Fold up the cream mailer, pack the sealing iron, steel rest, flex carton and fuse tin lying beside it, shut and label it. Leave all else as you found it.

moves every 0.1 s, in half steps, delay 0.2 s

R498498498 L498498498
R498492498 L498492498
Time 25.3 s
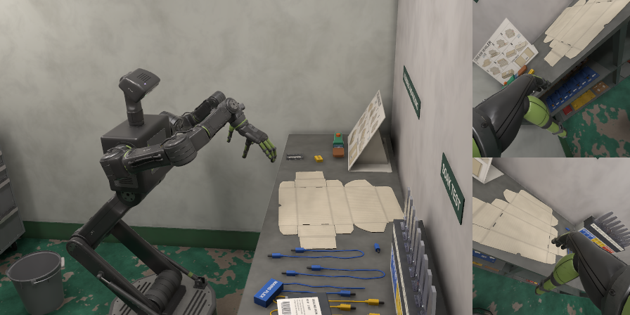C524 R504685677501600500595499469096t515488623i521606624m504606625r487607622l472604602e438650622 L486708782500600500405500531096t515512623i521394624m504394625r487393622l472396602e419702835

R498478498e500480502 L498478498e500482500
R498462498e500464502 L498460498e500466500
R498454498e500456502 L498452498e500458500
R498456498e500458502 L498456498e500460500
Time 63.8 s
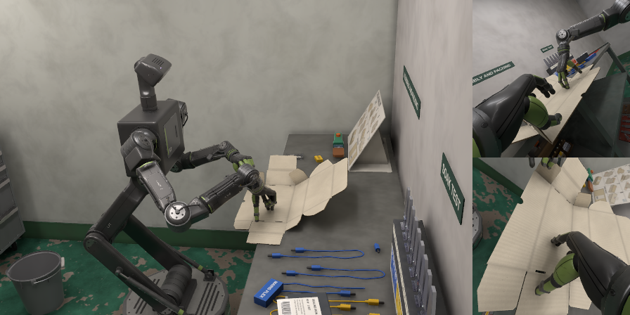C524 R505740661507598483548512587096t515488623i523606624m506607624r490540566l479539560e431709613 L490731725533571437468571563045t515484624i524423625m506423625r490460566l479461559e405737800

Ri501499500m498510501
hold
hold
hold
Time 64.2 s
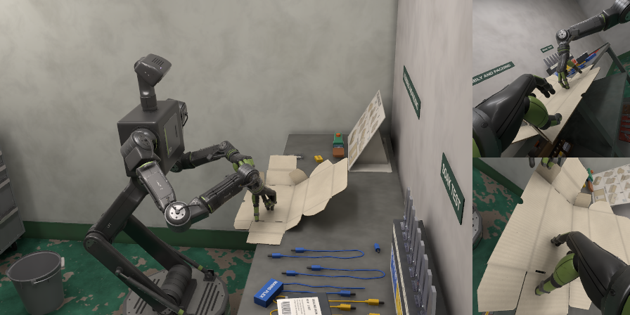C524 R504740662507598483548512587096t515488623i524606624m506606625r490540566l479539560e431709613 L490731725533571437468571563045t515484624i524423625m506423625r490460566l479461559e405737800

Le503494516
Ri499501500 Le514482549
Le526468574
Le533460579
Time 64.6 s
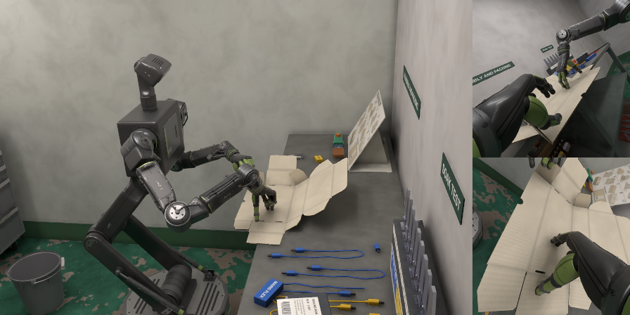C524 R504740662508598483548511587096t515488623i524605624m506606625r490540566l479539560e431709613 L490731725533571437468571563045t515484624i524423625m506423625r490460566l479461559e405737801

Le537456575
Le540454569
Rm499511499 Le543452563
Le545450556
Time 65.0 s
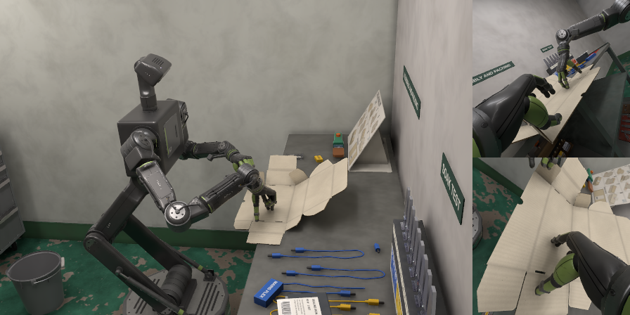C524 R505740662508598483548512587096t515488623i523606624m506606626r490540566l479539560e431709613 L490731726533571437468571563045t515484624i524423625m506423625r490460566l479461559e412729817

Rm499512499 Le544450548
Le541452539
Le537458531
Le534462525
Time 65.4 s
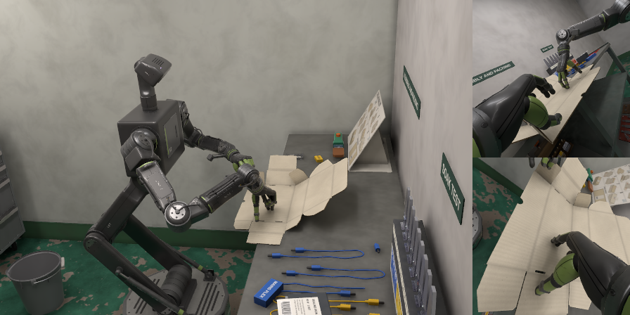C524 R505740662508598483548512587096t515488623i523606624m506606625r490540566l479539560e431709613 L490731726533571437468571563045t515484624i524423625m506423625r490460566l479461559e422718830

Le528470518
Le519478512
hold
Le513486507
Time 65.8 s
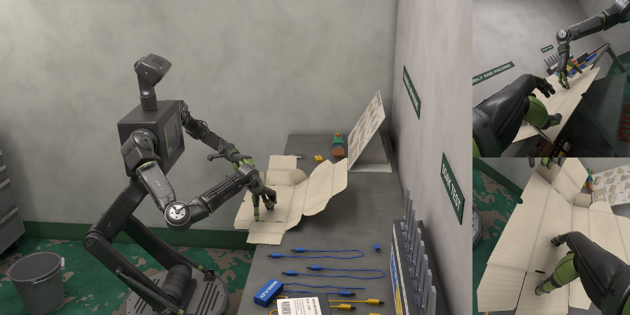C524 R505740662508598483548512587096t515488623i523606624m507606625r490540566l479539560e431709613 L491731726533571437468571563045t515484624i524423625m506423625r490460566l479461559e430710835

L502502498
hold
Le508488505
hold
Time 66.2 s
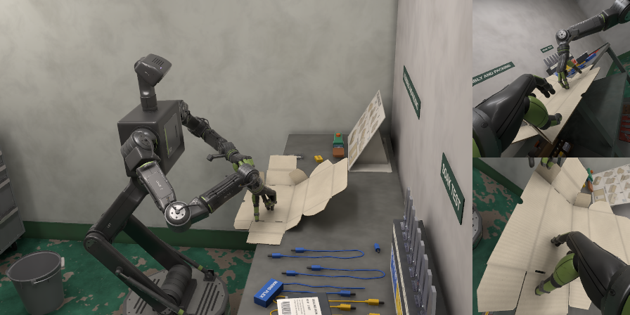C524 R505740662508598483548512587096t515488623i523606624m506606625r490540566l479539560e431709613 L490731725533571437468571563045t515484624i524423625m506423625r490460566l479461559e432708837

Rm498511500 L504502500500502502500
hold
L502502498t500505500i500495500m500495500
L482516479496494498500t500517500i500483500m500483500e462546479
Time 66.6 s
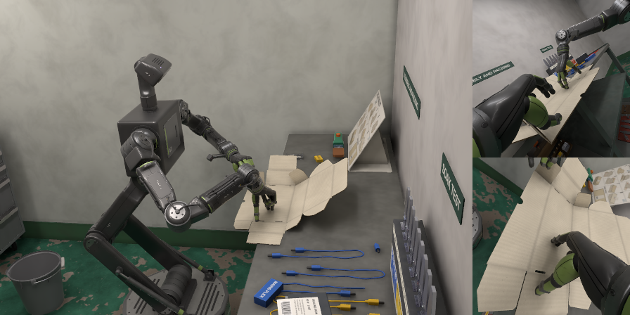C524 R505740662507598483548512587096t515488623i523606624m506606625r490540566l479539560e431709613 L490731725532571437468571563045t515484624i524423625m506423625r490460566l479461559e434706837

R496540496 L462534459492486495500t500523500i500476500m500476500e415590449
L468550459487478493500t500520500e381604424
R496540494m498512499 L489558467485472491500
R496540496 L507548461489476493500
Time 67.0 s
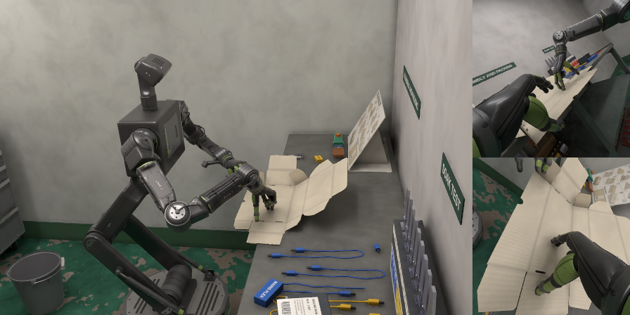C524 R504740661508598483548512587096t515488623i523606624m506607625r490540566l479539560e431709613 L485736720538567436466574557084t515502624i524402626m506403626r490460566l479461559e426715832

Rm499510500 L516530448496484496500
L521522442498488498500
Rm500508500 L525518442498488498500
L536510453498492498500
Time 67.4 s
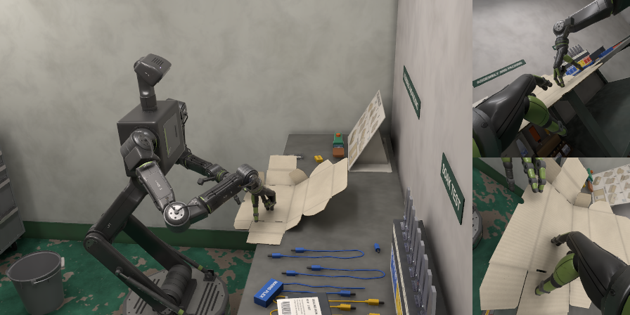C524 R504740661508598483548511587096t515488623i523607624m505609625r490540566l479539560e430709613 L485744712550561439461579547096t515509624i524398625m506398625r490460566l479461559e407732812

L547500466500494500500
Rm500507501 L545478482508494505500
L534458493517492513500
Ri500499500m500506501 L526456500524490518500
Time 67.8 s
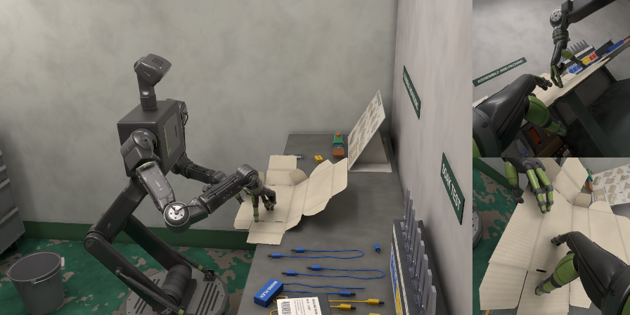C524 R504740661508598483548511587096t515488623i523607624m506609624r490540566l479539560e430709613 L494746700555560443458580544096t515509624i524398625m506398625r490460566l479461559e408739797

L526464500526490520500e539510465
Rm500506501 L530470499528490520500t498496501e561508467
L534476499528490522500e582502473
Rm501505502 L536482501526490524500t496493502e592494472
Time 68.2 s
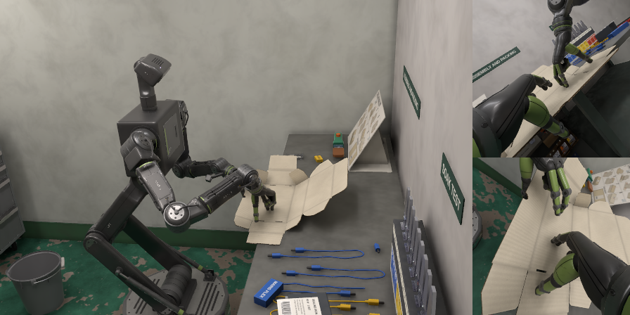C524 R504740661508598483549511587096t515488623i523606624m506609625r490540566l479539560e430709613 L498739700551574456447567552096t518513623i524398625m506398625r490460566l479461559e414741789

Rm501504502 L536488501526492524500t495492502e600486477
L536496501526492526500t495491502e609476485
Rm501503501 L536500503526492526500t494491502e611466486
L539504505526490528500t494492502e601460481
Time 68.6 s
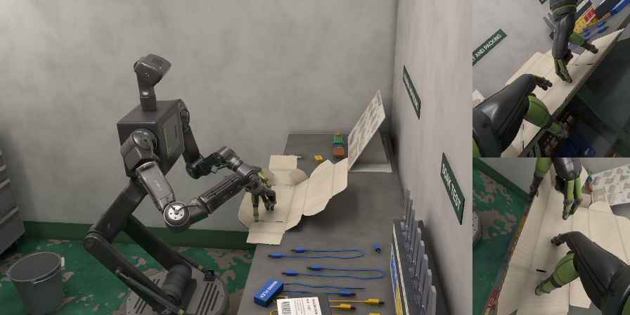C524 R504740661508598483549511587096t515488623i523606624m506609625r490540566l479539560e430709613 L503735701538590478432543559096t517512623i524398625m506398625r490460566l479461559e432740783

Rm501502501 L539506505526490528500e590458476
Rm501502502 L537510505524492528500t495493501e585454483
L535516507524494528500e581448489
Rm501501502 L531518509523494530500e574446492
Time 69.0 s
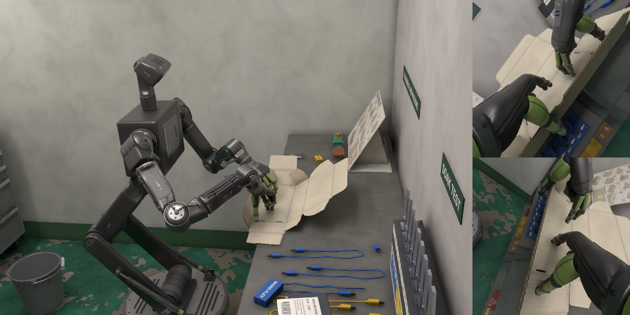C524 R504740661508598483549511587096t515488623i523606624m506609625r490540566l479539560e430709613 L508735701520598499421517559095t514508624i524398625m506398625r490460566l479461559e453732778

L525518510521494530500t497497501e564446493
Rm501501502 L517520511516496525500t498499500e544460496
Rm501500502 L511524509512498517500t498499500e524476500
L507528509509498515500e514486501
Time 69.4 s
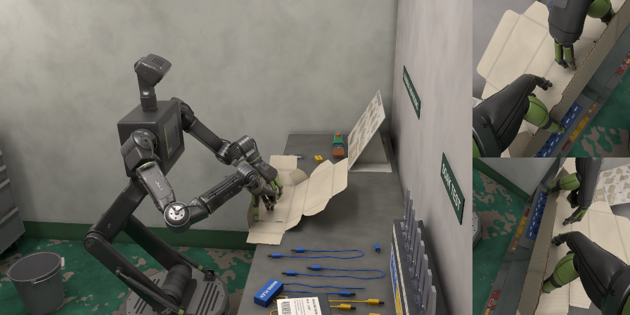C524 R504740661508598483549511587096t515488623i523606624m506608625r490540566l479539560e430709613 L511737703499599516417491555092t514506625i524398625m506398625r490460566l479461559e469721774

L505530510509498515500t499499500e510488501
L505530510
Rm501499503 Lt500498500m501500500
Lt500498500
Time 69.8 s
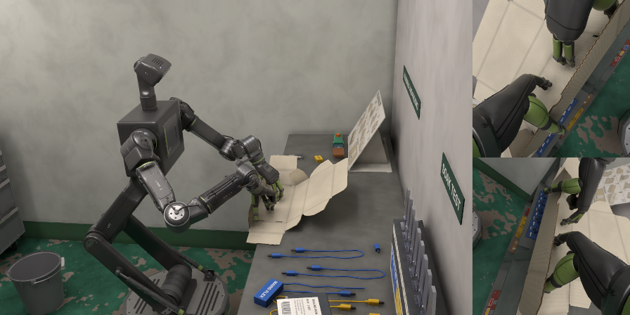C524 R504740661508598483549511587096t515488623i523606624m506608625r490540566l479539560e430709613 L511738703491597521418481554095t513507624i523397625m506397625r490460566l479461559e474716773

Rm502498503 Lt500497500
Lt500497500
R498536498
R498504496
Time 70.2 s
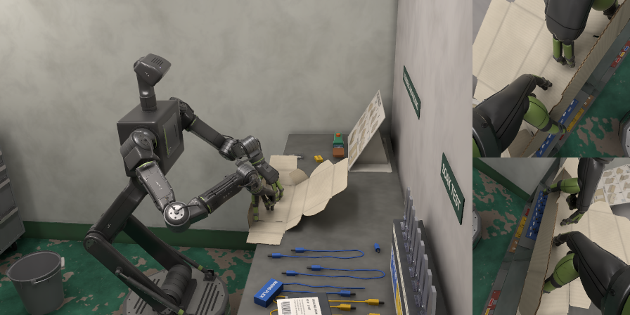C524 R504740661508598483549511587096t515488623i523606624m506608625r490540566l479539560e431709613 L511738703492598520418483554094t515506624i523398625m506398625r490460566l479461559e474716774

R496464494
R487434487495504512500m502495501 L505530510i501500500
R478420476505510510500m500499499 L503532512
R464436459511518511500m499500498 L501532512
